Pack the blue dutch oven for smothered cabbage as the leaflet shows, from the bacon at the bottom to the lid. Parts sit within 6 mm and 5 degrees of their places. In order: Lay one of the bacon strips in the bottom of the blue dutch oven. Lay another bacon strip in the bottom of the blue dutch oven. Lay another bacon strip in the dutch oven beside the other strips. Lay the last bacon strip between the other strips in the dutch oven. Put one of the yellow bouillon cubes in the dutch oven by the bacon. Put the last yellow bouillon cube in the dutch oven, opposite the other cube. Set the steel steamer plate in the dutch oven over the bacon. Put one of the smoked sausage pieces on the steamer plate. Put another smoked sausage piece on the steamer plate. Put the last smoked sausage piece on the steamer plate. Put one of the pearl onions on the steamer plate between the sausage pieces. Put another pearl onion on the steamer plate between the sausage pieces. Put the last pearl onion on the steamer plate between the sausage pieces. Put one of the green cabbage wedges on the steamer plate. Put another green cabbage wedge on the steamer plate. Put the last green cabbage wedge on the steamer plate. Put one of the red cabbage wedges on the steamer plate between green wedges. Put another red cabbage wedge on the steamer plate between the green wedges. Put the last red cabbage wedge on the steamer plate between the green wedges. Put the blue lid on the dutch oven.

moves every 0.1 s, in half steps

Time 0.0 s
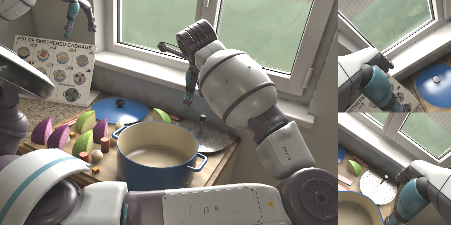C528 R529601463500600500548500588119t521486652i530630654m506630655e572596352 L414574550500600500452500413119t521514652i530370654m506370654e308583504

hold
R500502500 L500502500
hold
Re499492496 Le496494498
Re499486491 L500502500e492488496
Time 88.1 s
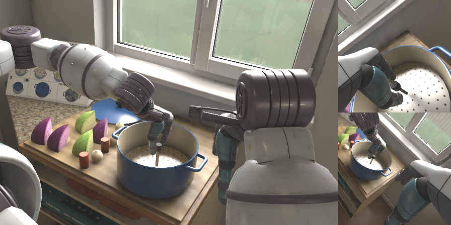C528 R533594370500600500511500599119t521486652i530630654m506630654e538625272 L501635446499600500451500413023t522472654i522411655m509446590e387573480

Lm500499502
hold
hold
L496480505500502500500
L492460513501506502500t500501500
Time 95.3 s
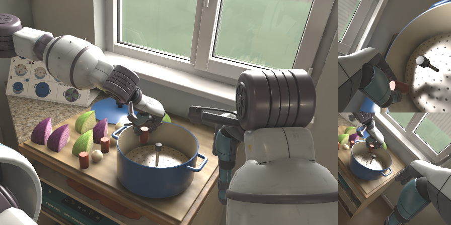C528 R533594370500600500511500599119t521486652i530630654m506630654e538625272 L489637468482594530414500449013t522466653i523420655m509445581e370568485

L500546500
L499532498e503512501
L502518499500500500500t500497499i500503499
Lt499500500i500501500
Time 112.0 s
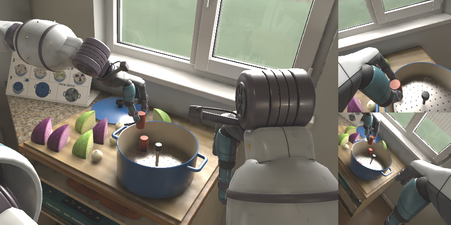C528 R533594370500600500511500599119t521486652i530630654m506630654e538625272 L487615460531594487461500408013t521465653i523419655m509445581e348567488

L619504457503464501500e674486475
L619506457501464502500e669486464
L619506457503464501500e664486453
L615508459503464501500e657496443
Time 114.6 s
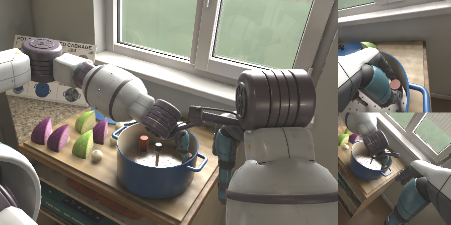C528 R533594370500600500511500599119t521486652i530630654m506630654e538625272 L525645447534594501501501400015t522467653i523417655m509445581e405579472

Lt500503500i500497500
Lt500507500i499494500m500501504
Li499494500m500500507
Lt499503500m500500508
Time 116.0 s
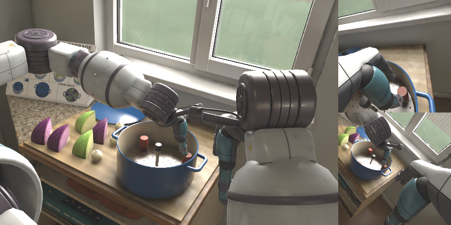C528 R534594370500600500511500599119t521486652i530630654m506630654e538625272 L520633449530595499495501400030t521477653i521407655m509446592e400571474

L422424546501530523500t500503500e413438533
Re500502500 L410446552504534527500e406452533
L407458555505536528500e401456529
L404474554508536529500e399462526
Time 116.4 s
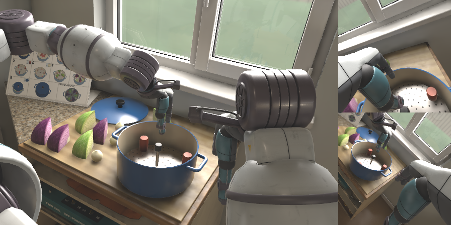C528 R533594370500600500511500599119t521486652i530630654m506630654e538626272 L503620459513599497473501404034t521480653i521404655m509446592e381560480

L401486554509536528500e401472522
L399500555509538528500e402482519
L399514555512538528500e402488517
L403534553513536525500e405500514
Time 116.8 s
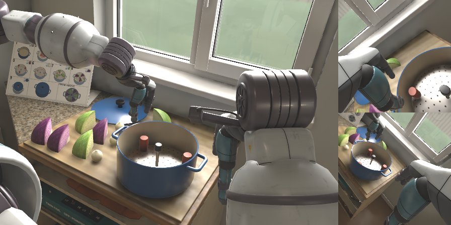C528 R533594370500600500511500599119t521486652i530630654m506630654e538626272 L481620471494600504448501414034t521480653i521404655m509446592e361556484

L409548548515534521500e413510511
L422570539512528518500e429522510
L440580529510522515500
L464578518507512510500
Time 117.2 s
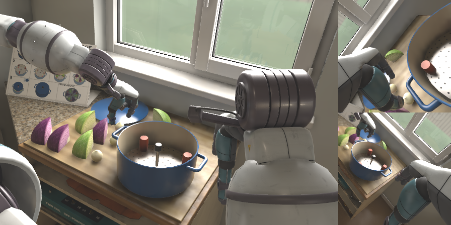C528 R533594370500600500511500599119t521486652i530630654m506630654e538626272 L465632479483597516432500427034t521480653i521404655m509446593e346560487

L487560509503506505500
L497536502
hold
hold
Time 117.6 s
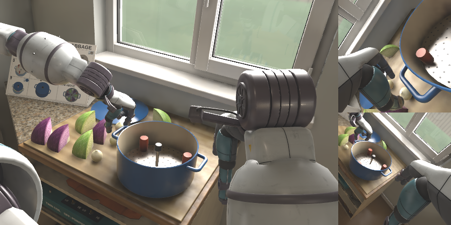C528 R533594370500600500511500599119t521486652i530630654m506630654e538625272 L463641481481597518430500429034t521480653i521404655m509446593e345564487

hold
hold
L497516502e500502500
L495534506502500499500e497510502
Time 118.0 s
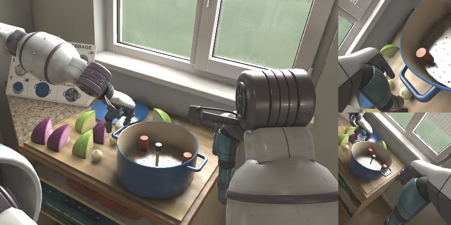C528 R533594370500600500511500599119t521486652i530630654m506630654e538625272 L462641481481597518430500429034t521480653i521404655m509446592e345564487

L491550508
L490556510
L488552511
L491546508
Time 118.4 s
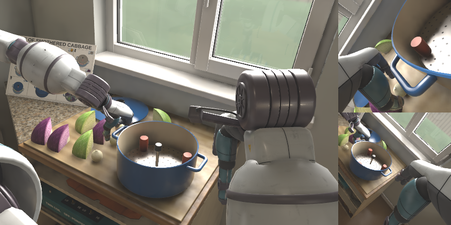C528 R533594370500600500511500599119t521486652i530630654m506630654e538625272 L460652483482597519430500429034t521480653i521404655m509446593e344570488

L493532505
L497524502e498510501
Le500498500
hold
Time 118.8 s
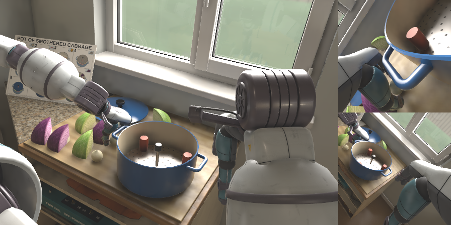C528 R533594370500600500511500599119t521486652i530630654m506630654e538625272 L460657483482597519430500429034t521480653i521404655m509446593e344573489

L498500501
Lt500497500i500504500
Lt500493500i501507500
Lt500490500i501510500
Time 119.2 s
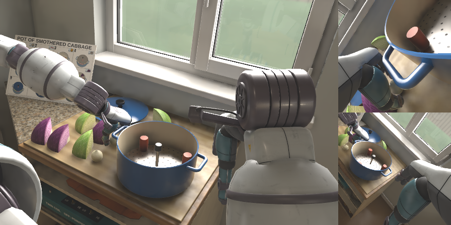C528 R533594370500600500511500599119t521486652i530630654m506630654e538625272 L459657484482597519430501429029t521477653i522408655m509446592e343573488

Lt500489500i501511500
Lt500490500
Lt500500499i500503499
Lt501498499i501506498m500500499
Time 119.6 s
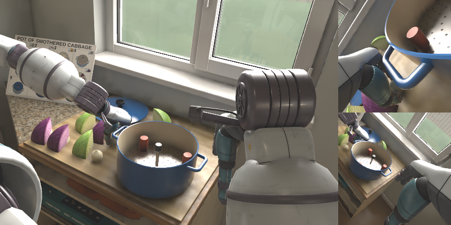C528 R533594370500600500511500599119t521486652i530630654m506630654e538625272 L459657484482597519430501429019t521469654i522415656m509446592e343573488

Lt501497498i501507498m500500496
Lt501494499
Lt500494499m500500496
Lm500500496
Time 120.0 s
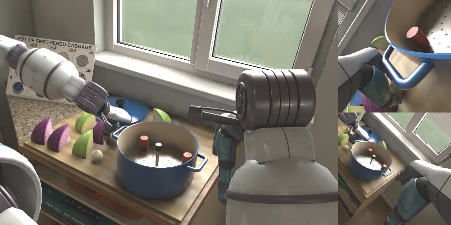C528 R533594370500600500511500599119t521486652i530630654m506630654e538625272 L459657484482597519430501429019t522471653i523417655m509446589e343573488

hold
Lt500495499m500500497
hold
L502490499
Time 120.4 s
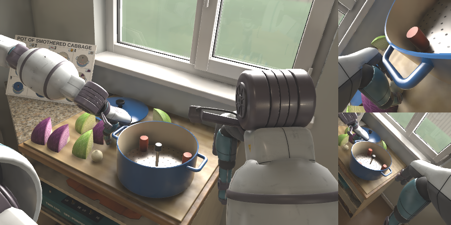C528 R533594370500600500511500599119t521486652i530630654m506630654e538625272 L459657484482597519430500429019t521470653i523417655m509446584e343573488

L500476500
L500448500
L501420497e494454495
L504396492500496500500e499438491
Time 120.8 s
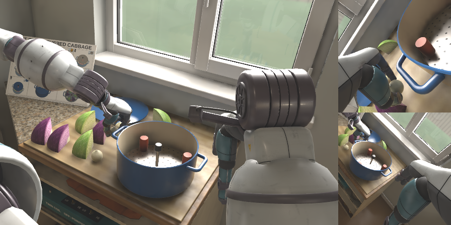C528 R533594370500600500511500599119t521486652i530630654m506630654e538625272 L460645483482597519430501429019t521470653i523417655m509446584e342568488

L507384483500490500500e514434488
L517388464501478502500e540434487
L528402442499464503500e576436484
L540430421499450503500e616446478
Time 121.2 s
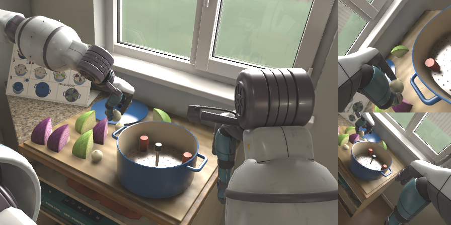C528 R533594370500600500511500599119t521486652i530630654m506630654e538625272 L463624475479597515444501417019t521470653i523417655m509446584e349555485

L549460405499442503500e642456470
L551484397499438503500e656438451
L549500395501436502500e656420431
L542506410502444503500e635428429
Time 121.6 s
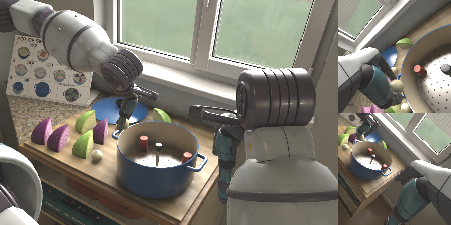C528 R533594370500600500511500599119t521486652i530630654m506630654e538625272 L472621454475597504484500401019t521470653i523417655m509446584e377542477

L533510428502456503500e603450438
L521508456499472503500e565468457
L509504482
L501500497500496500500
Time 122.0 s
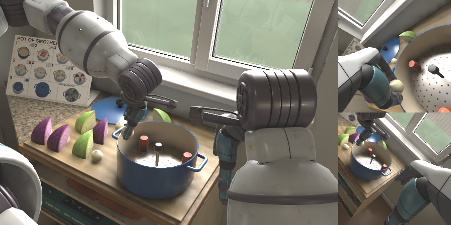C528 R533594370500600500511500599119t521486652i530630654m506630654e538625272 L476622446473596500501501400019t521470653i523417655m509446584e392535467

L498500501
hold
L502504499
L503518501
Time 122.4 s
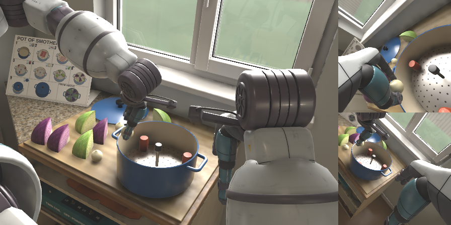C528 R533594370500600500511500599119t521486652i530630654m506630654e538625272 L476622446474596501501501400019t521470653i523417655m509446584e392535467

L503536501499500498500
L501558502
L501572502e515534507
L501578502e519540506
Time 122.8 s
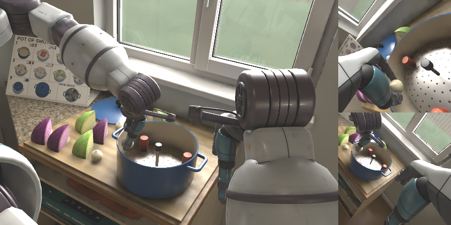C528 R533594370500600500511500599119t521486652i530630654m506630654e538625272 L476635447474597500501500400019t521470653i523417655m509446584e394541469

L502576499e519542506
L500566500e516538506
L499556498e512528504
L500538500
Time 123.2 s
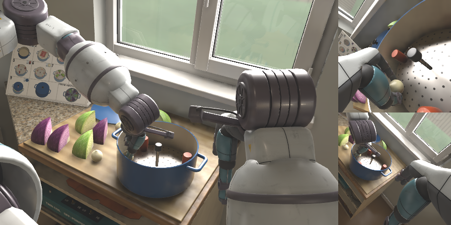C528 R533594370500600500511500599119t521486652i530630654m506630654e538625272 L477647446474597500501500400019t521470653i523417655m509446584e398548470

L500526500t501496500i500503500m500500499
Lt500499500i500501500
L500504500t500501500i500500499m500500501
Li500500499m500500501
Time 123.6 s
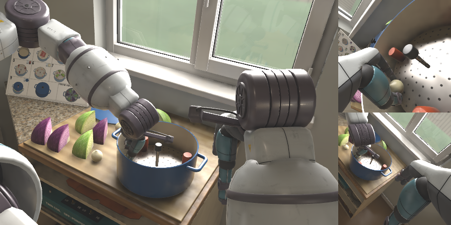C528 R533594370500600500511500599119t521486652i530630654m506630654e538625272 L477650446474597500501500400020t521472653i523416654m509446584e399551470

Lt500501500i500499500
Lt500501500
Lt500503500i500497500
Lt500506500i499493500m500500502
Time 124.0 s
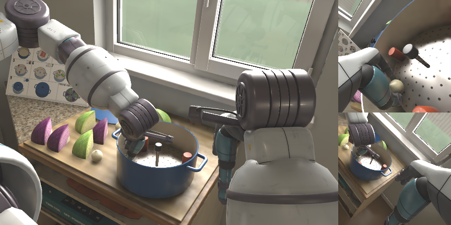C528 R533594370500600500511500599119t521486652i530630654m506630654e538625272 L477650446474597500501500400024t521474653i523413655m509446584e399551470

Lt500504500m500500505
Lm500500506
Lm499500505
Li500499500m499500503
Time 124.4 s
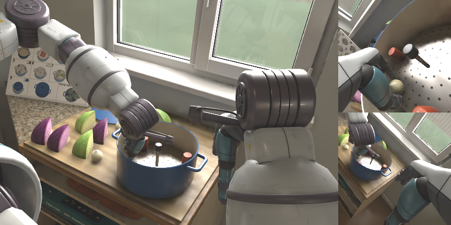C528 R533594370500600500511500599119t521486652i530630654m506630654e538625272 L477650446474597500501500400030t521477653i522408655m508446591e399551470

Lm500500502
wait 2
L500478500
L500454500t500501500i499498500
L500422500t500503500i499497500e481454494
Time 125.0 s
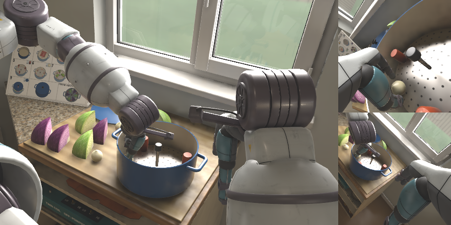C528 R533594370500600500511500599119t521486652i530630654m506630654e538625272 L477646447474597500501500400030t521477653i522407655m509446592e398548470

L498402501i500498500e474440491
L498386508498504501500i500499500e467436491
L496388519498508501500e458442495
L490410548499518503500e441456506
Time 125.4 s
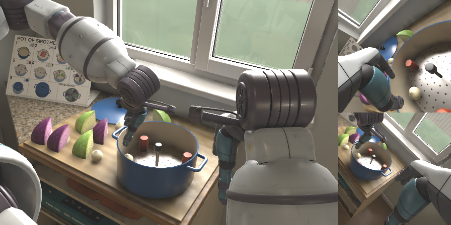C528 R533594370500600500511500599119t521486652i530630654m506630654e538625272 L476624448474597500498500400034t521480653i521405655m509446592e391536469

L485438576501530504500e426470517
L480482598501538504500e417496531
L479518607501542504500e417514535
L479544607501544504500e421530537
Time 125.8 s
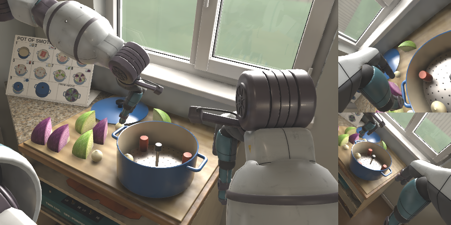C528 R533594370500600500511500599119t521486652i530630654m506630654e538626272 L473618466472596507474500403034t521480653i521405655m509446592e376534474

L481552603502542503500e423536536
L482560600501540502500e426540534
L480562598503540501500e428542530
L480566594503540501500e432546528
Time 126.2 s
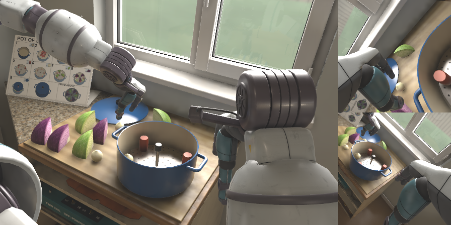C528 R533594370500600500511500599119t521486652i530630654m506630654e538626272 L469629487472595516448499415034t521480653i521405655m509446592e362541480

L480566587503536501500e441548524
L486556571503528501500e452540519
L489540551502522499500e465530512
L495522525
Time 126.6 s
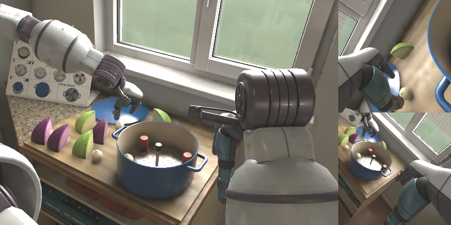C528 R533594370500600500511500599119t521486652i530630654m506630654e538626272 L466639502475594523431499427034t521480653i521405655m509446592e352549484

L498510508
hold
hold
hold
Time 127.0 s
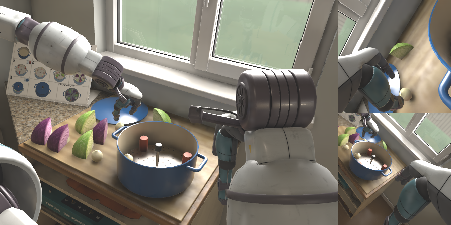C528 R533594370500600500511500599119t521486652i530630654m506630654e538625272 L466640503476594524430500429034t521480653i521405655m509446592e351550484

L493516505
L488532508501500502500
L484548511
L485554513e493526507
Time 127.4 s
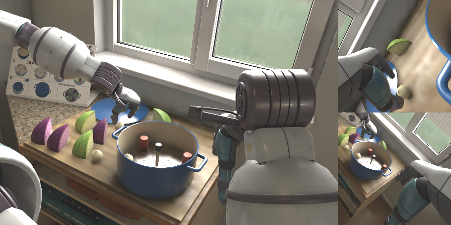C528 R533594370500600500511500599119t521486652i530630654m506630654e538625272 L463647505475594524430500428034t521480653i521405655m509446592e350553485

L485554513e495524506
L486546512e496520505
L491534508
L493524505
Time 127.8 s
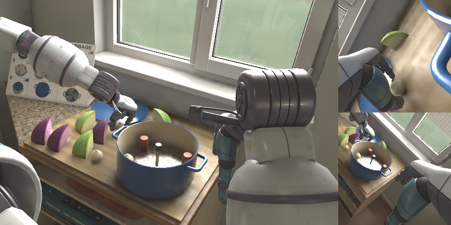C528 R533594370500600500511500599119t521486652i530630654m506630654e538625272 L461656507475594524430500428034t521480653i521405655m509446592e350558486

L497512502
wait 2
Lt500498500i500502500
Lt500494500i500506500
Lt500491500i501509500
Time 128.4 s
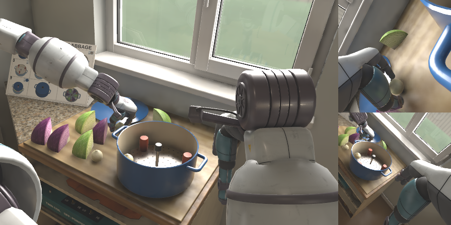C528 R533594370500600500511500599119t521486652i530630654m506630654e538625272 L461657508475594524430500429031t521478653i521407655m509446592e349559486

Lt500489500i501510500
Lt500489500i501510500
Lt500496500i500505500
Lt500500499i500503499
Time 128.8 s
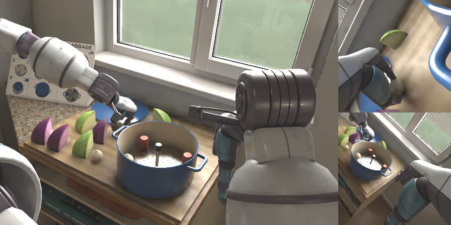C528 R533594370500600500511500599119t521486652i530630654m506630654e538625272 L461657508475594524430500429018t521469654i522415655m509446592e349559486

Lt501498499i501505499m500500497
Lt501497499m500501496
Lt501494499i501505499m500500496
Lm500500496
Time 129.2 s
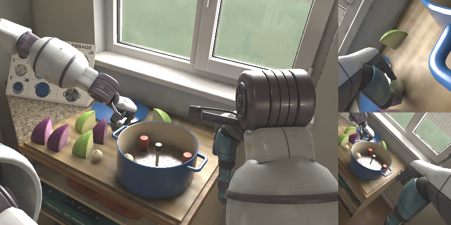C528 R533594370500600500511500599119t521486652i530630654m506630654e538625272 L461657508475594524430500429018t521470653i523416655m509446589e349559486

Lm500500496
Lm500500496
hold
L502492499500502500500
